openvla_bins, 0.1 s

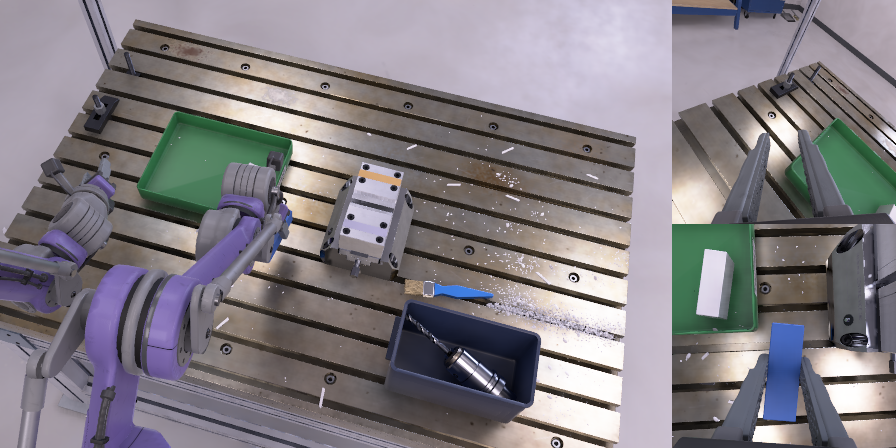R -116 9 1215, 6 27 96, 92 36 -16, 33. L -442 -96 1209, -22 -43 88, 78 -62 -10, 32. Camera 1168, 4 -49 -87

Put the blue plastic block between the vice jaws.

131 124 124 128 132 136 0 128 128 128 128 128 128 101
